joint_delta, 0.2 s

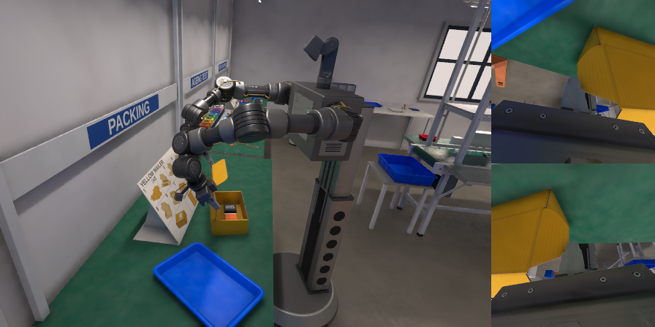R joints 94 5 -122 64 -71 50 -28, 509 -101 193, -52 18 -83, -13 -98 -14, 0. L joints 97 18 -131 64 -76 51 -51, 520 262 194, -51 -15 -85, 5 -99 14, 0. Torso joints 834. Base. Camera 610 1115 774, -20 -89 -42, -98 18 8

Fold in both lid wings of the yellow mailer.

R497525532566521460552500 L501531535569517463553500 T499 B500500500
